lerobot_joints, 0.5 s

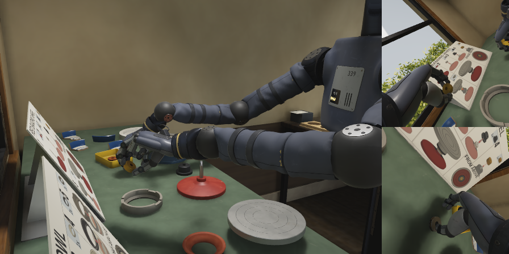R joints 50 25 -41 67 22 -64 11, 719 -268 35, 7 -28 -96, 99 17 2, 49, tips 17 15 125, 24 79 125, 6 79 125, -10 40 66, -22 39 60. L joints 70 34 -87 91 -8 -35 78, 703 55 152, 65 -17 -74, -64 40 -65, 22, tips 15 -27 124, 24 -64 125, 6 -64 126, -10 -43 56, -22 -42 51. Torso joints 676. Base. Camera 644 800 434, -12 -96 -24, -99 12 0
{"right_j1.pos": 50.4, "right_j2.pos": 24.8, "right_j3.pos": -41.0, "right_j4.pos": 66.6, "right_j5.pos": 22.3, "right_j6.pos": -64.1, "right_j7.pos": 11.3, "right_grip.pos": 51, "right_thumb_x.pos": 17.0, "right_thumb_y.pos": 15.1, "right_thumb_z.pos": 124.5, "right_index_x.pos": 24.1, "right_index_y.pos": 79.0, "right_index_z.pos": 124.9, "right_middle_x.pos": 6.1, "right_middle_y.pos": 79.3, "right_middle_z.pos": 125.4, "right_ring_x.pos": -10.2, "right_ring_y.pos": 40.2, "right_ring_z.pos": 66.0, "right_little_x.pos": -21.6, "right_little_y.pos": 38.9, "right_little_z.pos": 59.7, "left_j1.pos": 69.7, "left_j2.pos": 34.0, "left_j3.pos": -86.8, "left_j4.pos": 91.4, "left_j5.pos": -7.8, "left_j6.pos": -35.1, "left_j7.pos": 78.0, "left_grip.pos": 23, "left_thumb_x.pos": 14.6, "left_thumb_y.pos": -27.0, "left_thumb_z.pos": 124.4, "left_index_x.pos": 24.0, "left_index_y.pos": -63.9, "left_index_z.pos": 125.3, "left_middle_x.pos": 5.9, "left_middle_y.pos": -63.9, "left_middle_z.pos": 125.9, "left_ring_x.pos": -10.1, "left_ring_y.pos": -42.9, "left_ring_z.pos": 55.9, "left_little_x.pos": -21.8, "left_little_y.pos": -41.7, "left_little_z.pos": 50.9, "t1.pos": 676.2, "forward.pos": 0.0, "left.pos": 0.0, "turn_left.pos": 0.0}

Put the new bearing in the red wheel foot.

{"right_j1.pos": 47.1, "right_j2.pos": 26.7, "right_j3.pos": -32.7, "right_j4.pos": 69.4, "right_j5.pos": 28.7, "right_j6.pos": -67.5, "right_j7.pos": 20.4, "right_grip.pos": 52, "right_thumb_x.pos": 14.9, "right_thumb_y.pos": 14.2, "right_thumb_z.pos": 124.5, "right_index_x.pos": 24.1, "right_index_y.pos": 79.0, "right_index_z.pos": 124.9, "right_middle_x.pos": 6.0, "right_middle_y.pos": 79.0, "right_middle_z.pos": 125.4, "right_ring_x.pos": -10.2, "right_ring_y.pos": 40.2, "right_ring_z.pos": 65.9, "right_little_x.pos": -21.4, "right_little_y.pos": 38.8, "right_little_z.pos": 59.7, "left_j1.pos": 69.7, "left_j2.pos": 34.0, "left_j3.pos": -86.8, "left_j4.pos": 91.4, "left_j5.pos": -7.8, "left_j6.pos": -35.1, "left_j7.pos": 78.0, "left_grip.pos": 7, "left_thumb_x.pos": 16.9, "left_thumb_y.pos": -44.8, "left_thumb_z.pos": 119.4, "left_index_x.pos": 22.3, "left_index_y.pos": -53.7, "left_index_z.pos": 122.1, "left_middle_x.pos": 5.9, "left_middle_y.pos": -58.6, "left_middle_z.pos": 124.2, "left_ring_x.pos": -10.2, "left_ring_y.pos": -43.2, "left_ring_z.pos": 55.6, "left_little_x.pos": -21.4, "left_little_y.pos": -41.7, "left_little_z.pos": 50.9, "t1.pos": 676.3, "forward.pos": 0.0, "left.pos": 0.0, "turn_left.pos": 0.0}
